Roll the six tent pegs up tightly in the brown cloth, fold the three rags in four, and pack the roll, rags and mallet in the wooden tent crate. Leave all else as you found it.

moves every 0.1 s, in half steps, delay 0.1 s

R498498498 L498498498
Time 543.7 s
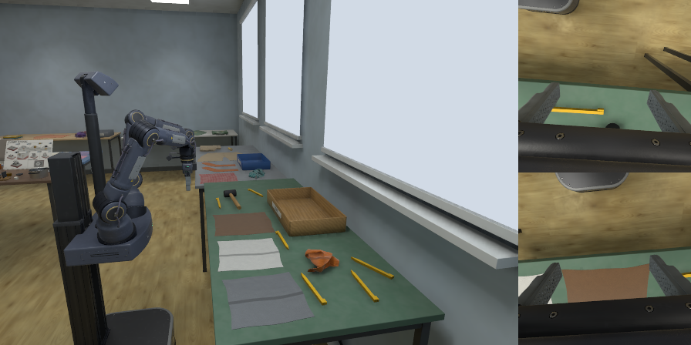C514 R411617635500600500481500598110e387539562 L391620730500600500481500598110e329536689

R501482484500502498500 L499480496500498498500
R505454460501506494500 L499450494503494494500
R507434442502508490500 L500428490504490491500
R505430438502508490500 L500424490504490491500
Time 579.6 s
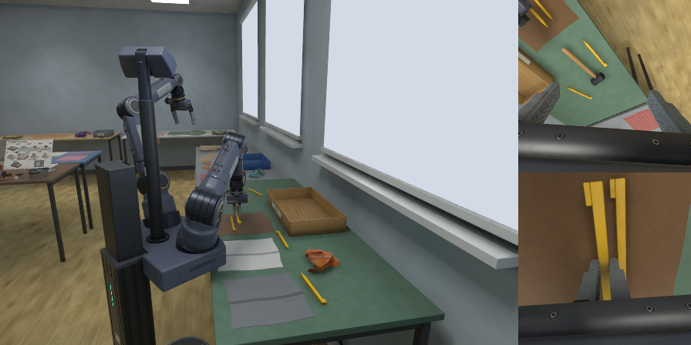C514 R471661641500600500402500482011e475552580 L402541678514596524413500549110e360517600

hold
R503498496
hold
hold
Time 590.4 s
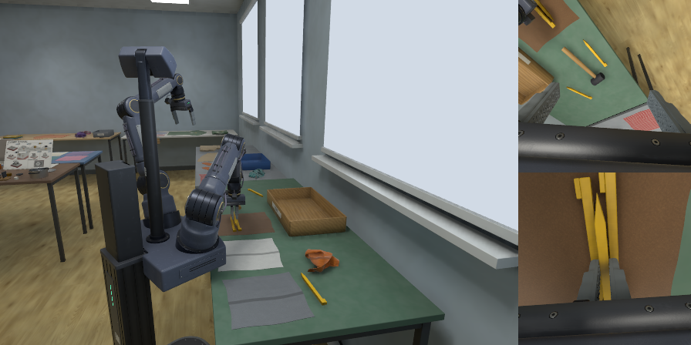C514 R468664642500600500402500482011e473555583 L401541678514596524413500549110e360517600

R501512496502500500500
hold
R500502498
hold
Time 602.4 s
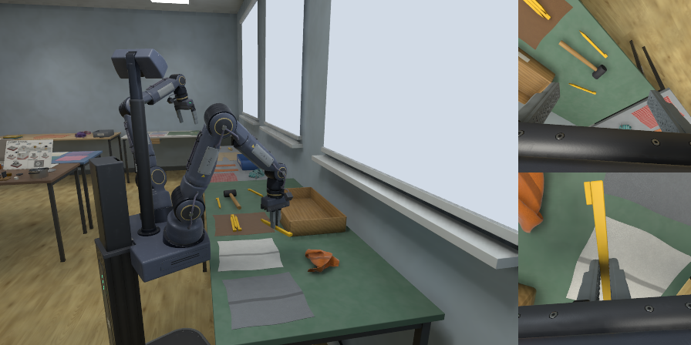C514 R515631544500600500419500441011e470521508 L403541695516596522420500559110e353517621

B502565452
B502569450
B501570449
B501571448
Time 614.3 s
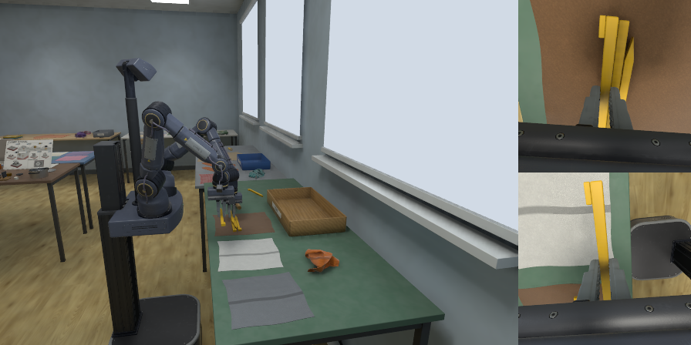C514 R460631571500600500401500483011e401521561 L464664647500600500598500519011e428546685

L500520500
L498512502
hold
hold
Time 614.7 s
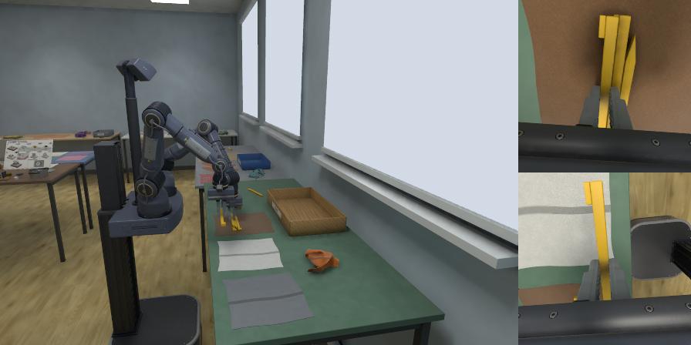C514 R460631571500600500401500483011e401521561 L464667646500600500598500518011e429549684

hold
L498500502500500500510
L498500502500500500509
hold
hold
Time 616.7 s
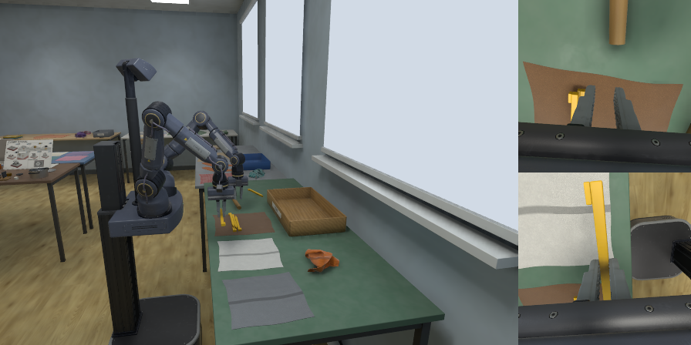C514 R460631571500600500401500483011e401521561 L471649683500600500597500523023e418539710

L520496599500492500500
L518496599500490500500
L520496599500490498503
L520496599502492498500
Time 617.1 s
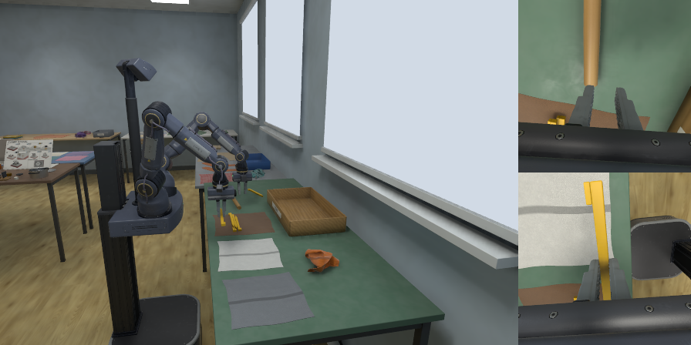C514 R460631571500600500401500483011e401521561 L476648704499600499595501530026e416541719

L521496597502492500500
L520496599500490500500
L520496599500490498500
L519496597500492498503
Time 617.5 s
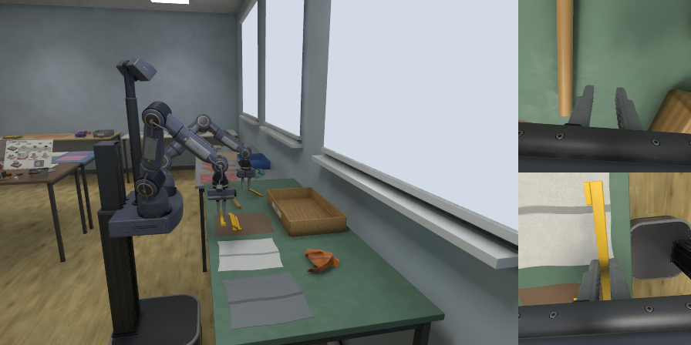C514 R460631571500600500401500483011e401521561 L481648725500600500593500536027e415545727

L519494597500492500500
L519496597500490500500
L520496599500490500500
L521496597500492500500
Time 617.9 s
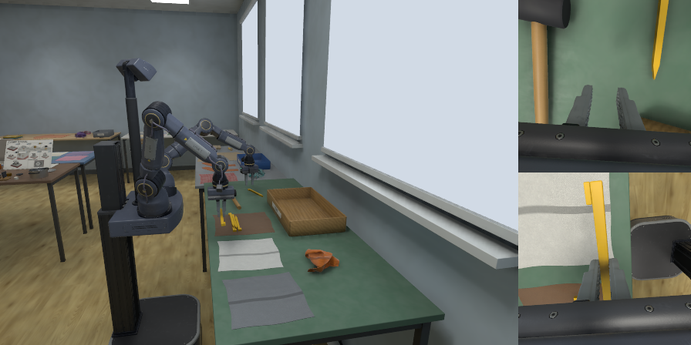C514 R460631571500600500401500483011e401521561 L485647746500600499591500542030e416552734

L520494599502490498500
L520494599502490498503
L518496589500492500500
L512498557
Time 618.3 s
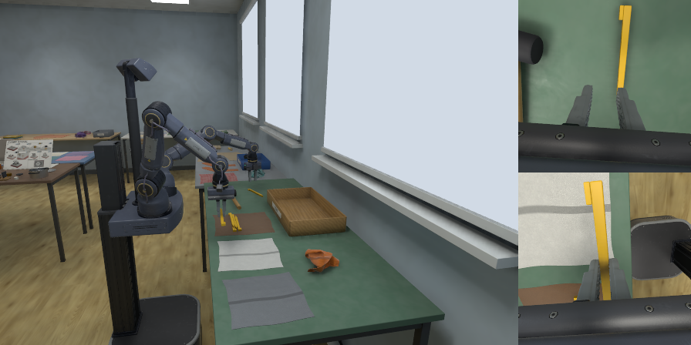C514 R460631571500600500401500483011e401521561 L490646768500600500587500548030e420564739

L504498521
hold
L498496498502498498500
hold
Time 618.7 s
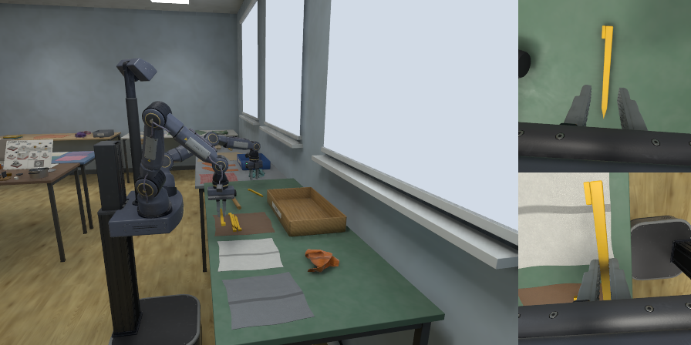C514 R460631571500600500401500483011e401521561 L492646775500600499587501550033e423572740

hold
hold
hold
L496496497
L497496495
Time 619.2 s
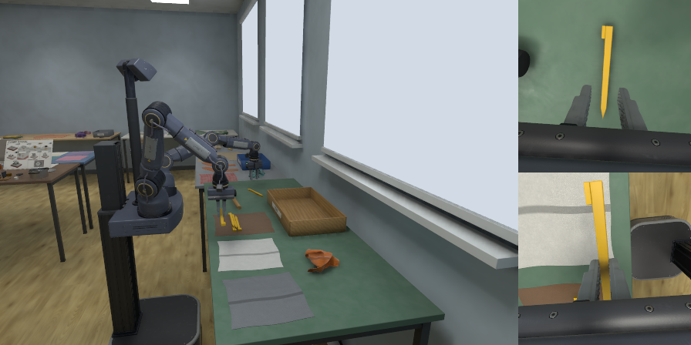C514 R460631571500600500401500483011e401521561 L492646775500600500586500551033e423572740

hold
hold
hold
L500522498500500500497
L503546494500500500495
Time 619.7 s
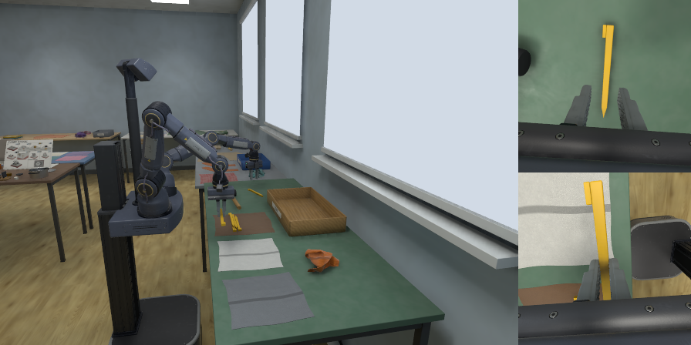C514 R460631571500600500401500483011e401521561 L492646774500600500586500551033e423571740

L505556495500498500500
L505554495
L505554493500498498500
L503554492
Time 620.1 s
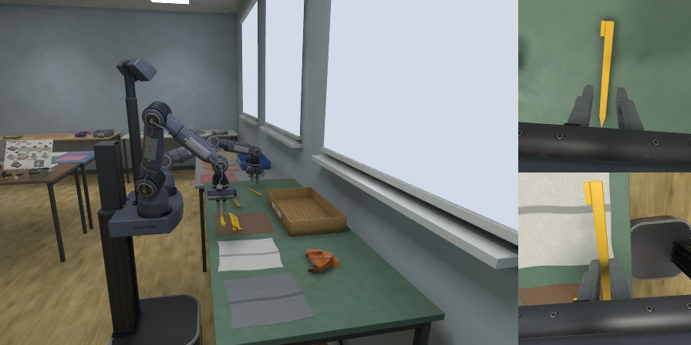C514 R460631571500600500401500483011e401521561 L493657774500600500586500551028e425577740

L501554496500498500500
L500552500
L498532500
hold
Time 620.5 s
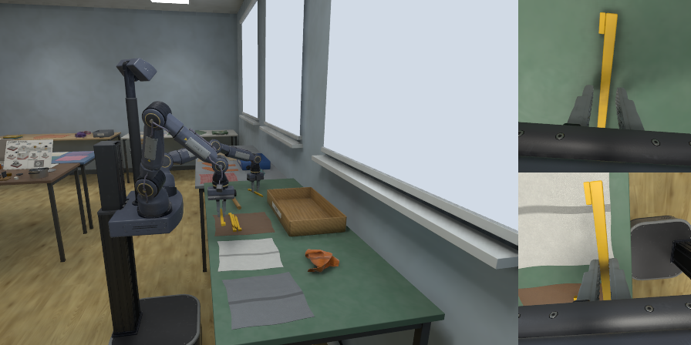C514 R460631571500600500401500483011e401521561 L494669773500600500585500552028e427585740

hold
hold
L498498500500500500472
hold
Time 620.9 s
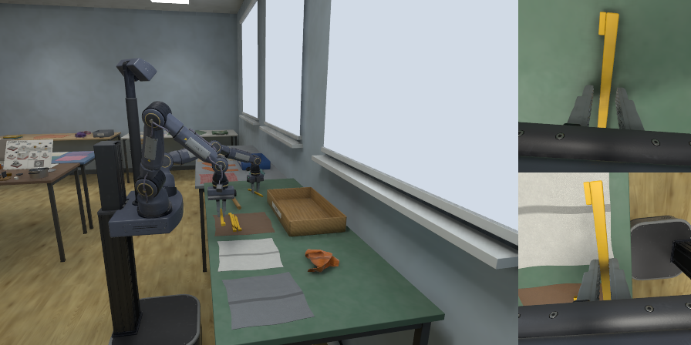C514 R460631571500600500401500483011e401521561 L494670773500600500585500553028e427586740

hold
hold
hold
hold
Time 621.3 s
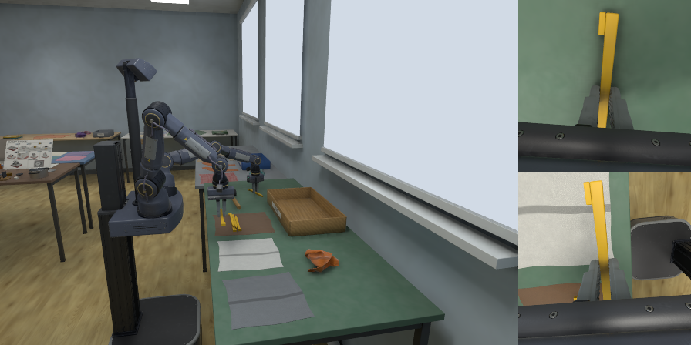C514 R460631571500600500401500483011e401521561 L494670773500600500585500553011e427586740

hold
hold
L499458496
L496420487
L492416456
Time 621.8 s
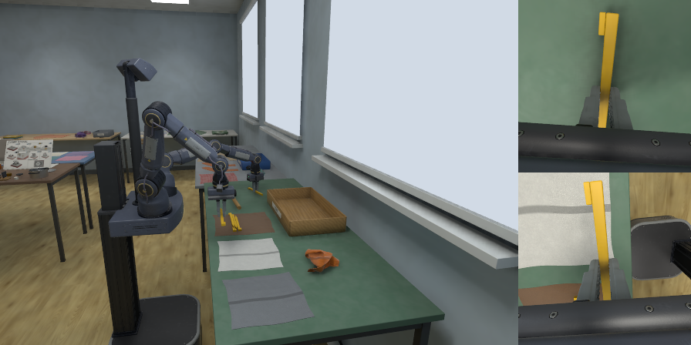C514 R460631571500600500401500483011e401521561 L494665773500600500585500553011e427584740

L487438424
L486448408
L486452408
L485466406500504500500
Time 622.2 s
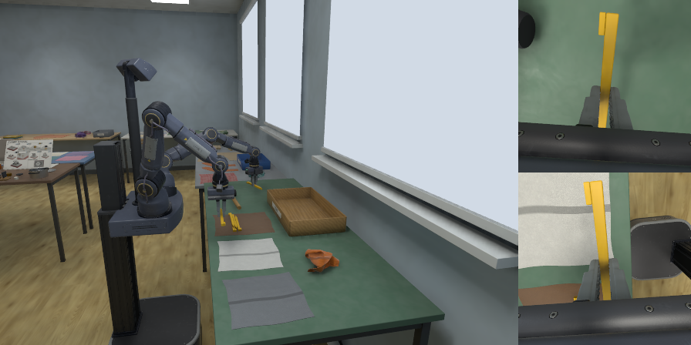C514 R460631571500600500401500483011e401521561 L492652757500600500585500552011e423565736

L481480405500508500500
L477494402500510500500
L476500400500510500500
L476504400500512500500
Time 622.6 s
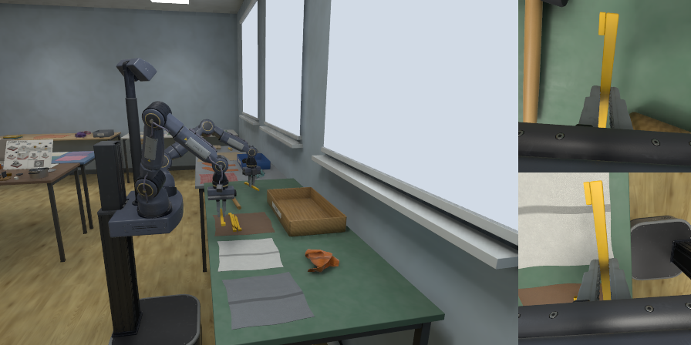C514 R460631571500600500401500483011e401521561 L488648737500600501588499548011e419552730

L476506400500512500500
L476506398498512500500
L476504400498512500500
L475504402500512500500
